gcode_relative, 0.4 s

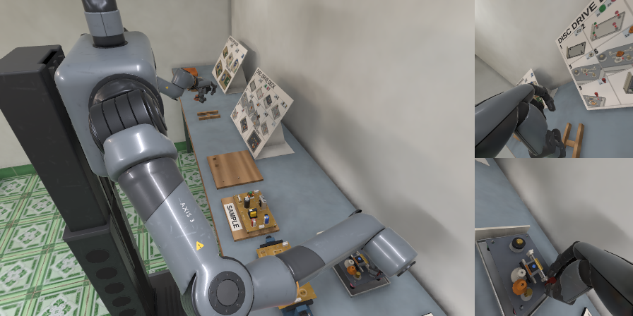R 594 -370 61, 0 0 -100, 90 44 0, 12, tips 17 32 124, 25 59 125, 6 61 125, -13 40 66. L 359 620 150, 20 28 -94, -74 -59 -33, 20, tips 17 -21 108, 26 -71 109, 6 -44 74, -13 -40 66. Base. Camera 132 -643 714, 23 77 -60, 96 -29 0

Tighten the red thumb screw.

T1 G91 G1 X0.0 Y0.0 Z0.0 A0.0 B0.0 C0.0 S0.0
T1 M100 (thumb) 0.9 13.7 -3.6
T1 M100 (index) -0.3 -2.7 -2.1
T1 M100 (middle) 0.0 -9.0 -1.9
T1 M100 (ring) 0.1 0.0 -2.6
T2 G91 G1 X0.0 Y0.0 Z0.0 A0.0 B0.0 C0.0 S20.2
